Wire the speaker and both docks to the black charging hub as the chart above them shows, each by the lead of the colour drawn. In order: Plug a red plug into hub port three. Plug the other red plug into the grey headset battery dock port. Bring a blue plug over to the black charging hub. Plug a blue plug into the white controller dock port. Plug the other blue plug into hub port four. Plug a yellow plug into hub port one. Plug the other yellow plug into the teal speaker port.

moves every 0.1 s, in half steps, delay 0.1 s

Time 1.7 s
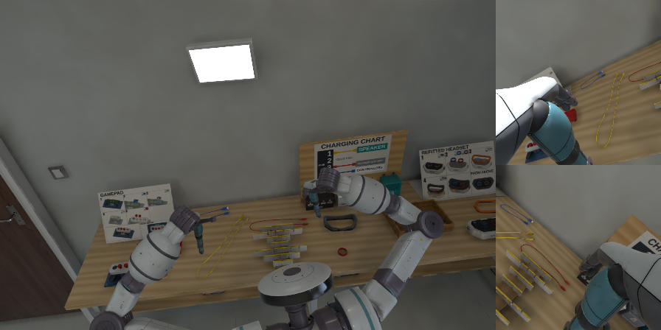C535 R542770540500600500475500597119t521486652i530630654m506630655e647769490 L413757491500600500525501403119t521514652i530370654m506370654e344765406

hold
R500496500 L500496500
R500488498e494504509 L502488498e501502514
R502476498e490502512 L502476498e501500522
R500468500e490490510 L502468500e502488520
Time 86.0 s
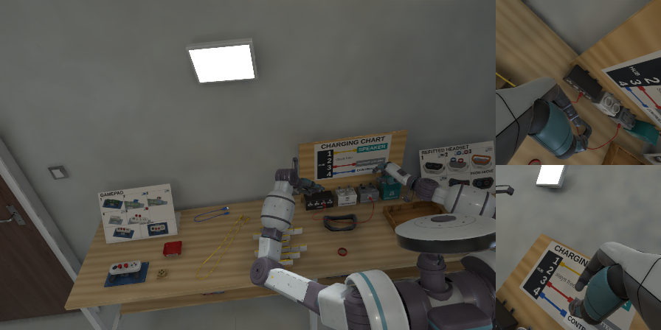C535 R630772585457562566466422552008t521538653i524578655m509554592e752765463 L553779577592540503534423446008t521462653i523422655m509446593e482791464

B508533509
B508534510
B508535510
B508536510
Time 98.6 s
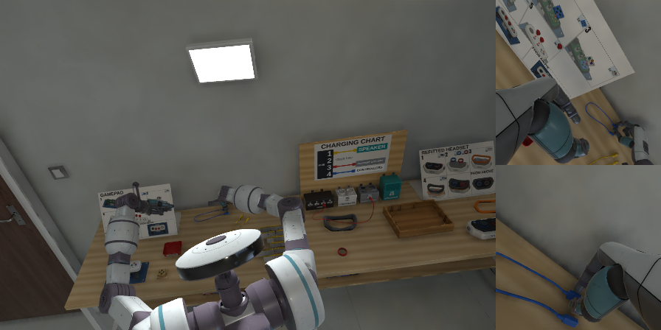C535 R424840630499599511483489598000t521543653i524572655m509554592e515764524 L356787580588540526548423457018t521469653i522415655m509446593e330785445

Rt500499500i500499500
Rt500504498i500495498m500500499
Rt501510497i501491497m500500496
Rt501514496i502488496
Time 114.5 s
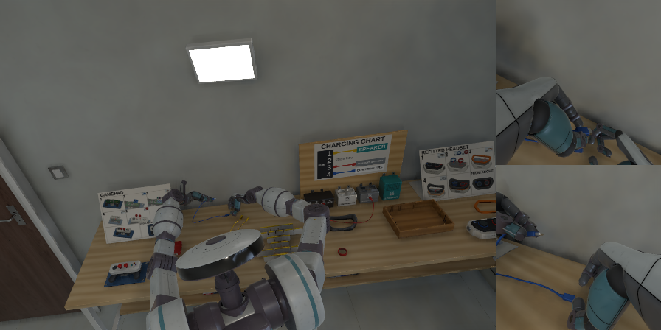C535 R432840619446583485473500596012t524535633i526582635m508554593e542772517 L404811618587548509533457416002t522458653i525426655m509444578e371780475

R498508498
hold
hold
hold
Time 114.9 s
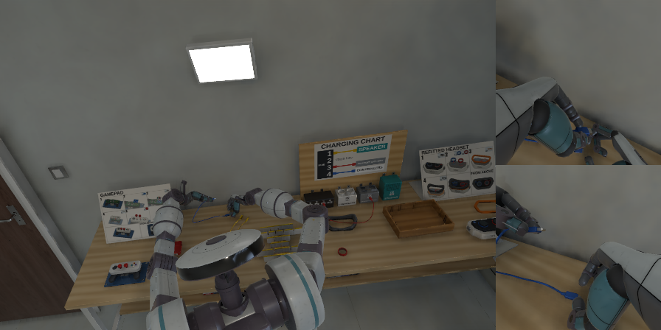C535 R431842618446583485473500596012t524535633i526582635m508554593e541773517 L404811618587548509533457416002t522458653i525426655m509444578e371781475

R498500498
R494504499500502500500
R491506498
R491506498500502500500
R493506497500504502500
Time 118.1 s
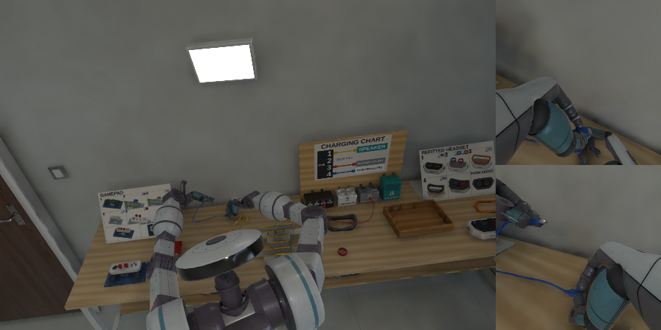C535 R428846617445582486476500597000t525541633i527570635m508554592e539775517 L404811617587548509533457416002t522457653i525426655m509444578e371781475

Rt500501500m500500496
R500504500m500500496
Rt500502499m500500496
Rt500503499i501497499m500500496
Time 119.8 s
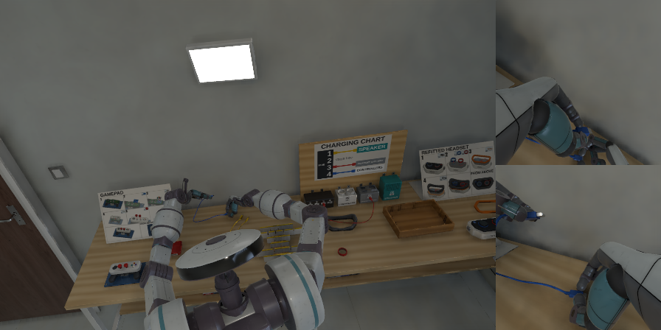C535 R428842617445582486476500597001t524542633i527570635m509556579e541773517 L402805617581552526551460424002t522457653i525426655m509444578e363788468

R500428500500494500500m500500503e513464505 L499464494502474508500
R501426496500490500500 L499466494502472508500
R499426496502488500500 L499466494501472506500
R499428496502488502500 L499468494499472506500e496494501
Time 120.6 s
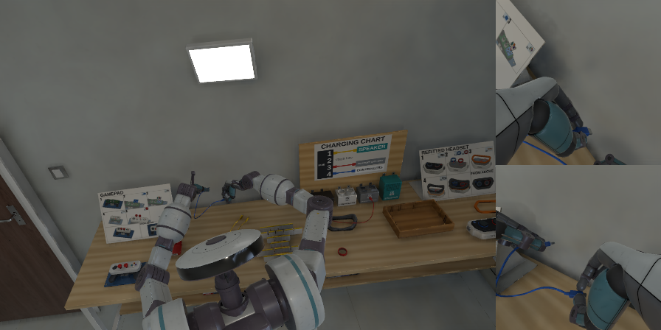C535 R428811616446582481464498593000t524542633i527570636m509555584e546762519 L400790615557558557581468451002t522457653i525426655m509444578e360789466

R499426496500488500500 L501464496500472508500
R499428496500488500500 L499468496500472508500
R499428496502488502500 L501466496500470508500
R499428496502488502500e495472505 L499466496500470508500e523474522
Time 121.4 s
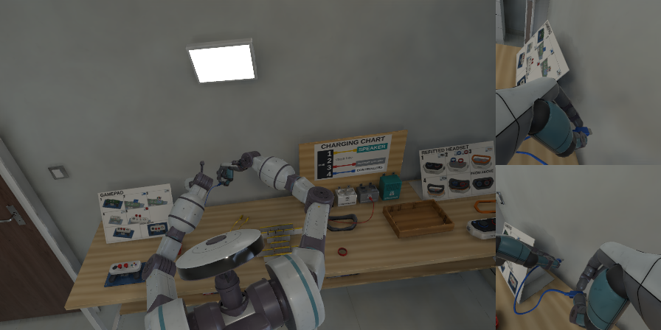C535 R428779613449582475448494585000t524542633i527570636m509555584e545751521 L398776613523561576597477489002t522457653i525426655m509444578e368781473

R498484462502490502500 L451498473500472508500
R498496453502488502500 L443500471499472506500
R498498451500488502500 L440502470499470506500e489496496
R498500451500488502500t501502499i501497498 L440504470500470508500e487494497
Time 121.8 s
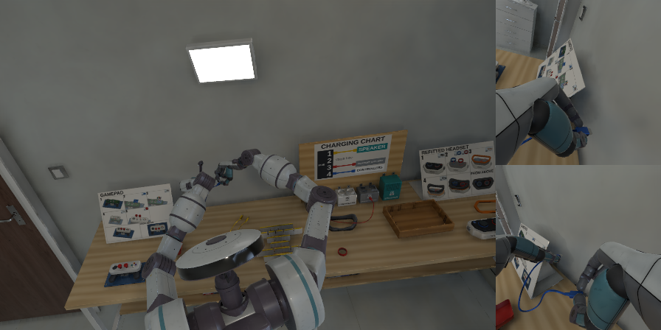C535 R427775605451582472441492580000t524542633i527570636m509555584e549750520 L388774608503561579598482510002t522457653i525426655m509444578e368781473

R496502452500488502500t501503499i501496498m500500499 L438502470500470508500
R498502453500486500500t501502499i501497498 L438504470497470507500
R499498455500488502500t500503499m500500498 L443504471497472507500
R498500462500490502500i500496498m500500498 L452504477499476506500
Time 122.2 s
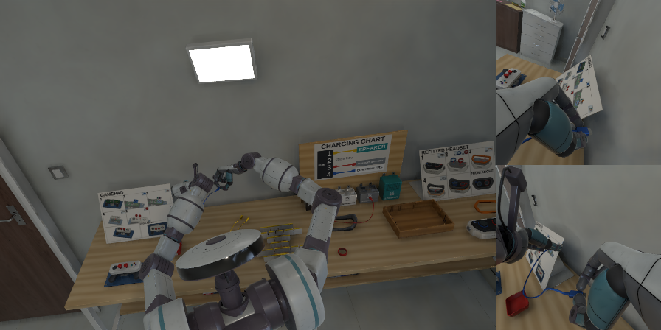C535 R427775595453582468434491575000t525542633i528570635m509555584e553752517 L374774601483560578594487531002t522457653i525426655m509444578e365781472

R498502470500492500500t500502500i500498499e511498496 L464504483499482504500e494494499
R499500484m500500501 L479502490498490502500
hold
Rm500500502
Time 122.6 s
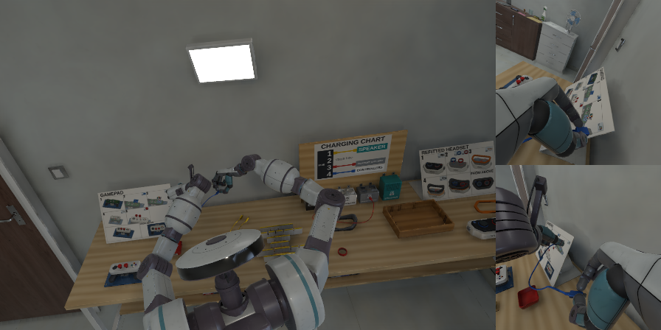C535 R427775588454582466430490571000t524542634i527570635m509555582e556752516 L366774597471559575590489543002t522457653i525426655m509444578e364780472

hold
hold
B500499500
B499497499
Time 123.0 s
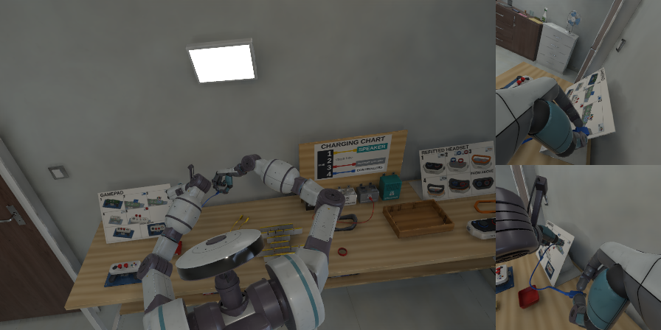C535 R427775588454582466430491571000t524542634i527570635m509555584e556752516 L365774597471560575589490544002t522457653i525426655m509444578e364780472

B498494498
B497491497
B497488496
B496486496
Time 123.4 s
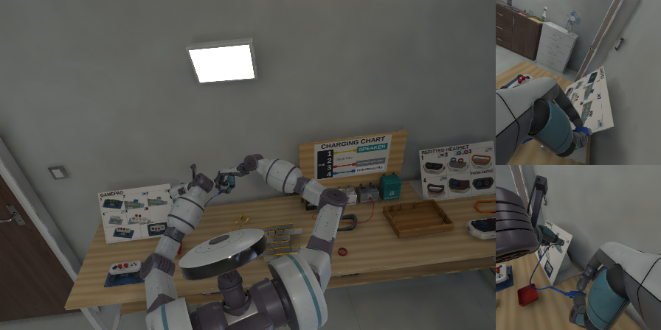C535 R431775589454582466430491571000t524542634i527570635m509555584e559752516 L370774598471560575590490543002t522457653i525426655m509444578e367780473

B495484495
B495482494
B494479494
B493477493
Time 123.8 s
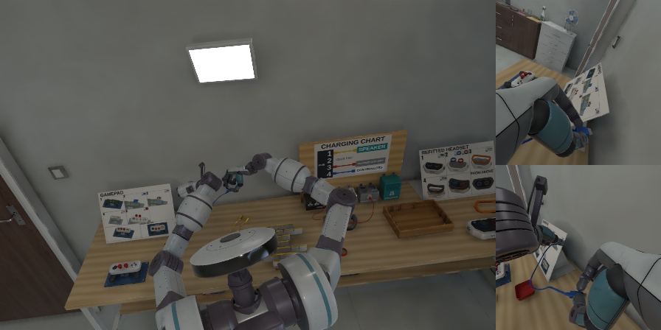C535 R442775590454582467432491572000t524542634i527570635m509555584e568752515 L381774600472560575590490541002t522457653i525426655m509444578e375780475

B493475492
B492473491
B491471491
B491469491
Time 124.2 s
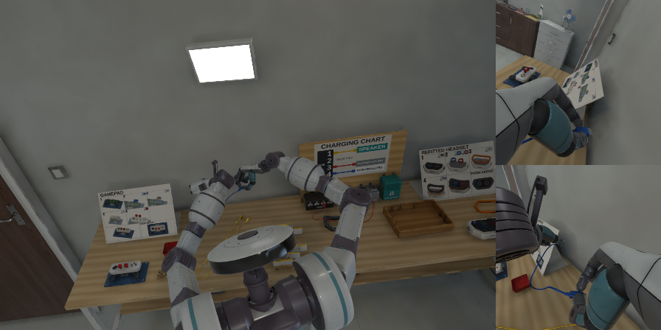C535 R459775591453582468433491574000t524542634i527570635m509555584e583752514 L398774603474560576591490539002t522457653i525426655m509444578e389780478

R502498500 B491467490
B490466489
B490465489
B489464489
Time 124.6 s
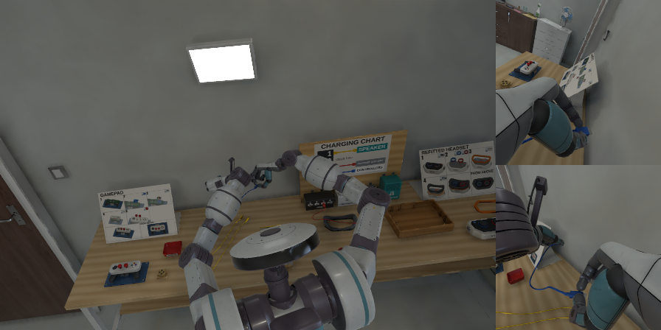C535 R481775593452582470436491576000t524542634i527570635m509555584e602752511 L420774606476560577593490536002t522457653i525426655m509444578e407780481

B489462488
B488461488
B488461488
B488461488
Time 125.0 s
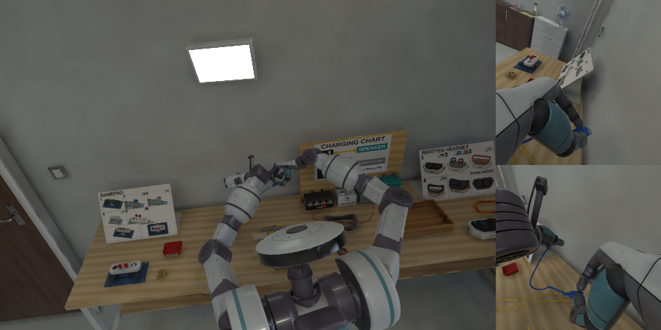C535 R506775593451582471438491578000t524542634i527570635m509555584e623752507 L446774609479560577594490533002t522457653i525426655m509444578e427780484

B489460487
B488460487
B488460488
B488460488
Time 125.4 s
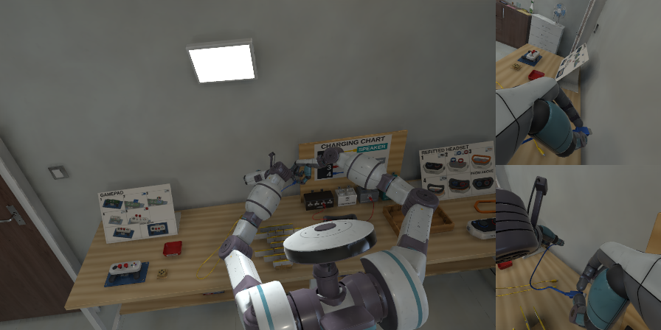C535 R532775593450582473442491581000t524542634i527570635m509555584e646752503 L473774610482560578595490530002t522457653i525426655m509444578e450780487

B488460487
B488460487
B489461488
B489462489
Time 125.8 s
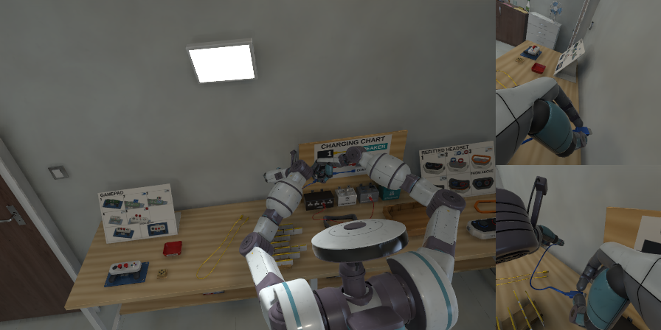C535 R558775591449582475445491583000t524542634i527570635m509555584e669752497 L500774611485560579596490526002t522457653i525426655m509444578e472780488

B489463489
B489464489
B490465489
B490467489
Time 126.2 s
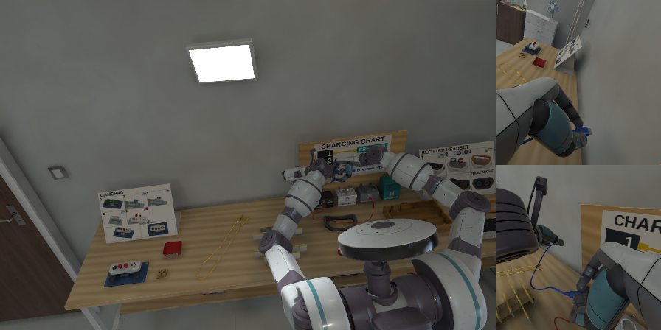C535 R582775589448582477447491585000t524542634i527570635m509555584e690752491 L524774611488560579597490523002t522457653i525426655m509444578e493780489

B491469490
B491470491
B492472491
B492474492
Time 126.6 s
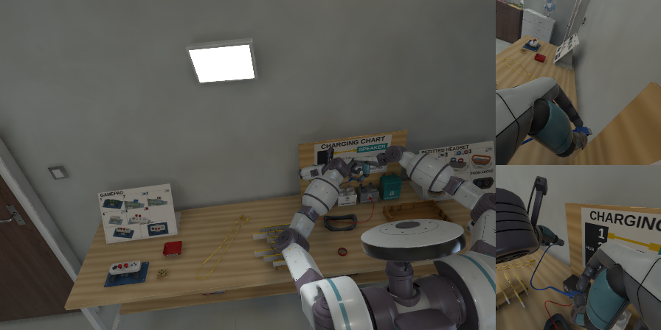C535 R603775587447582478450491586000t524542634i527570635m509555584e708752485 L545774610490560580597490520002t522457653i525426655m509444578e511780490

B493476492
B494478493
B495480494
B495482495
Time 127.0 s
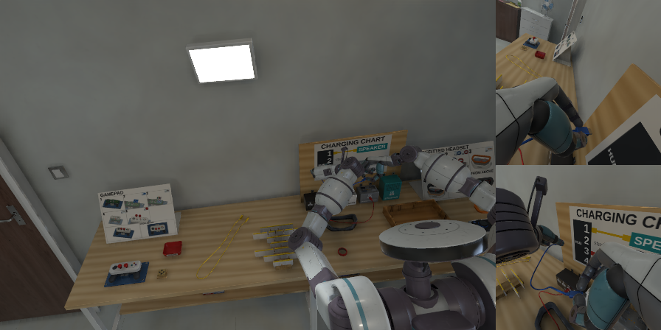C535 R618775584447582480452490587000t524542634i527570635m509555584e722752480 L562774609492560580598490518002t522457653i525426655m509444578e525780489

B495485495
B496488496
B497490497
B498492498
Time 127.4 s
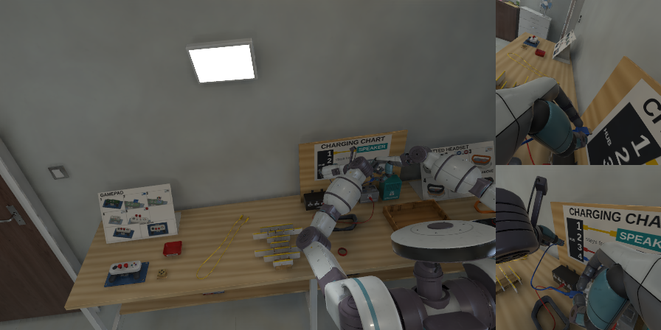C535 R628775583447582480453490588000t524542634i527570635m509555584e730752477 L571774608493560580598490516002t522457653i525426655m509444578e533780489

B499495498
hold
hold
hold
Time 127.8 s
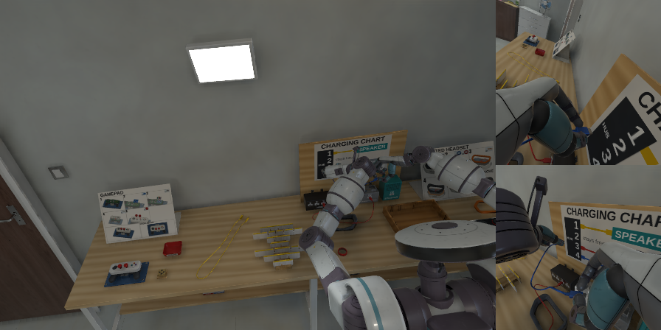C535 R630775583446582481453490588000t524542634i527570635m509555584e733752476 L574774608493560580598490516002t522457653i525426655m509444578e536780489

hold
hold
R502504500 L502504498
R502520498 L502520489
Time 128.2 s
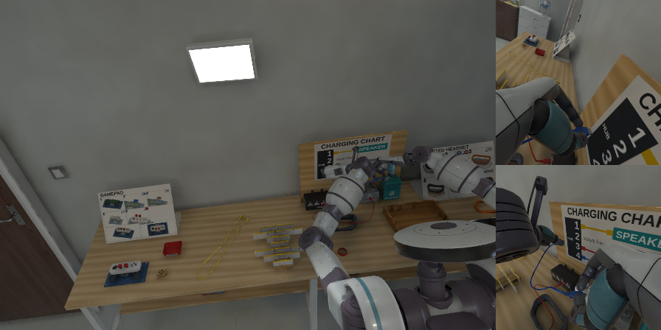C535 R630775582447582481453491588000t524542634i527570635m509555584e733752476 L574774608493560580598490516002t522457653i525426655m509444578e536780489

R501542496 L502540481
R503568495 L506566468
R505586493e507534486 L505582458e480556472
R507596492e507536486 L507592454e477560468
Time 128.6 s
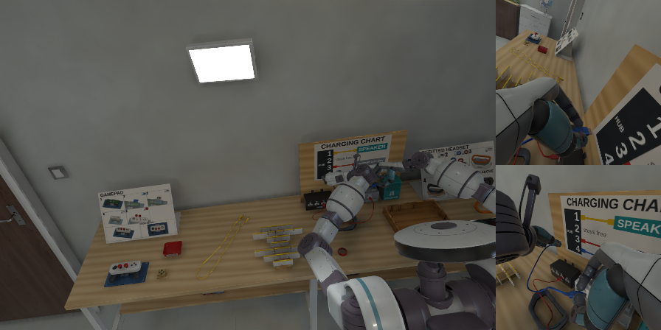C535 R630786582447582480453491588000t524542634i527570635m509555584e734756475 L574785603493560580598490516002t522457653i525426655m509444578e535787486

R506594491e505538487 L507590454e480558465
R504594491t501502498m500500501e503542485 L509594453e484560463
R504590491e499540488 L509592453e486556462
R505576493e500532490 L507594454t504478492i503521492e487554460
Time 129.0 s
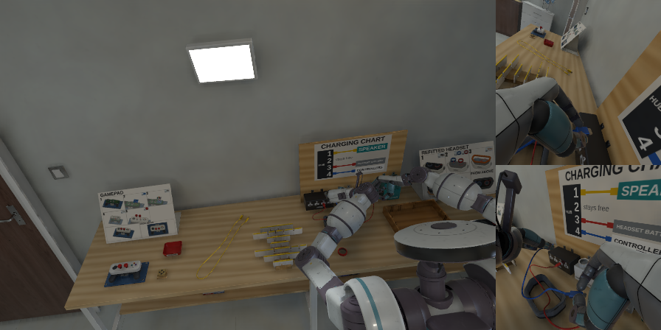C535 R632806580447582481453491588000t525542633i527570635m509555584e735764472 L576805593493559580598490516002t522457653i525426655m509444578e530800479

R503554495e498522492 L505588456500500500500e488550462
R502528498 L506572462e491540467
R500510498 L504552472e495528477
L501524487
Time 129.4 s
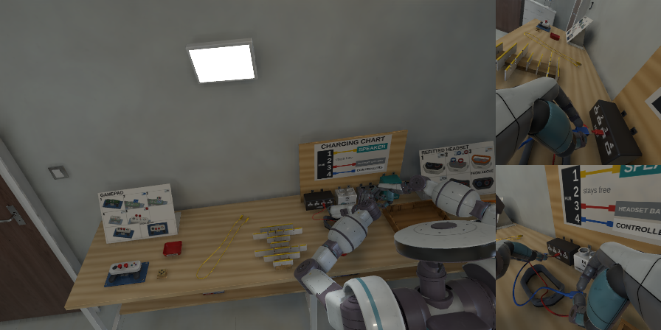C535 R632816579447582481453491588000t525542633i527570635m509555585e734770471 L577822584493559580598490516002t521457653i525426655m509444578e528810471

L501510496
L500500500
hold
L500500502
L503504514500502502500
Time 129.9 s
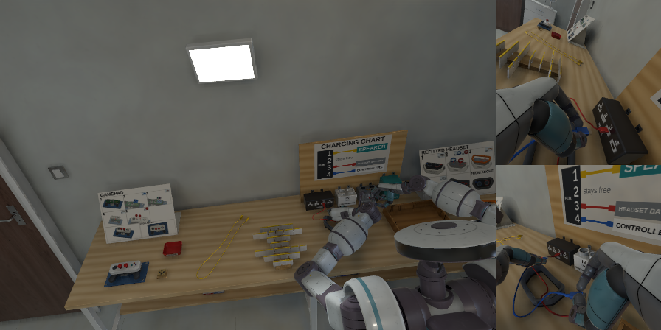C535 R632816579447582481453491588000t525542633i527570635m509555585e734770471 L577824583493560580598490516002t521457653i525426655m509444578e528812469

L506510527501502506500t505479493
L509516543504502507500
L511520553506502509500t505480493i503520493
L506520550506502509500e526484517
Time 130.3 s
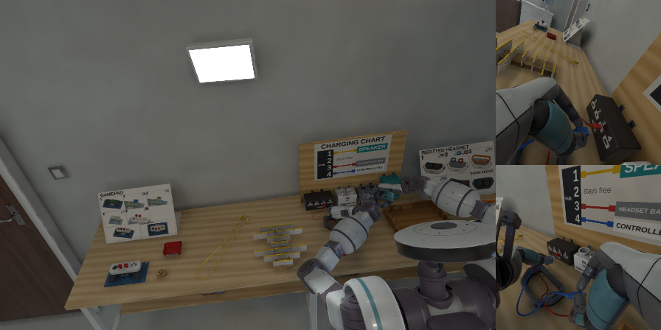C535 R632816579447582481453491588000t525542633i527570635m509555585e734770471 L579826590492558581599494514002t522457653i525426655m509444578e531811471

L504516538506502507500e517486515
L499510523
L498510509
hold
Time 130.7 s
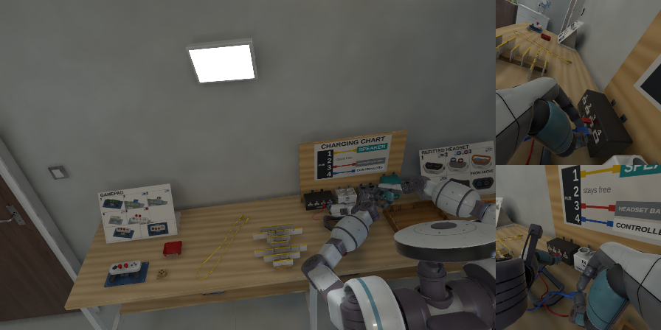C535 R632817579447582481453491588000t525542633i527570635m509555585e734770471 L579830597490555583599498513002t522457653i526426655m509444578e536808474

hold
hold
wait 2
L499502504
L500504508
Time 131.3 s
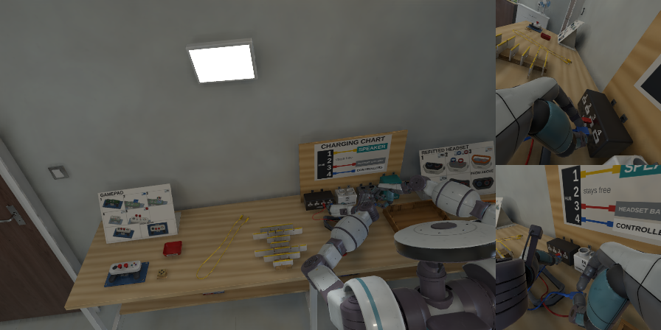C535 R632816579447582481453491588000t525542633i527570635m509555585e734770471 L579830598490555583599497513002t522457653i526426655m509444578e536808474

L502506510500500502500
L504506507
L502506508
L500506508500502502500
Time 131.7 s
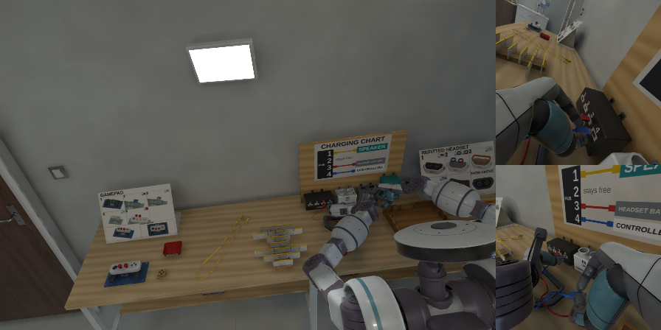C535 R632816579447582481453491588000t525542633i527570635m509555585e734770471 L580831600490555583599498513002t522457653i526426655m509444578e538808475

L500506508
L500506508
L500504508
hold
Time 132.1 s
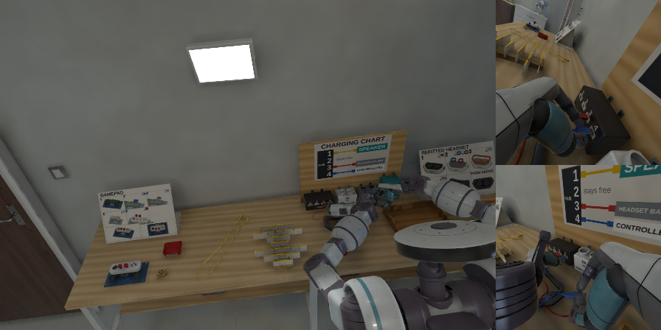C535 R632816579447582481453491588000t525542633i527570635m509555585e734770471 L579833601490555583599499512002t522457653i526426655m509444578e539807475

Rt499502500 L498502502
L498502502
L497504503
L498504502
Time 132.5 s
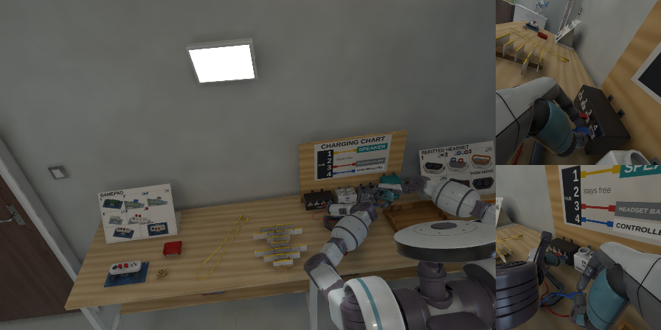C535 R632816579447582481453491588000t524542633i527570635m509555585e734770471 L579833602490555583599499512002t522457653i526426655m509444578e539807475

L497504503t506480493
L497504505
L500500500
hold
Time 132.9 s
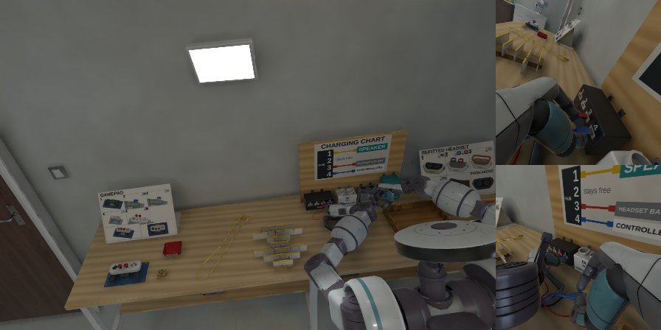C535 R632816579447582481453491588000t524542633i527570635m509555585e734770471 L579834602490555583599499512002t522457653i526426655m509444578e539807475

hold
hold
L500500502
hold
hold
